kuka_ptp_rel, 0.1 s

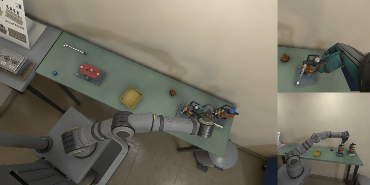R joints 36 50 -32 49 61 67 -38, 525 -380 184, 13 29 -95, 91 -40 0, 22, tips 13 15 104, 13 63 106, 5 37 62. Torso joints 532. Base. Camera 138 -218 1084, 29 13 -95, 58 -81 6

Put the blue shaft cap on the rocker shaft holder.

PTP_REL {A1 -0.78, A2 -2.12, A3 -0.15, A4 2.78, A5 -0.28, A6 -0.21, A7 -0.17}
GRIP(22.3)
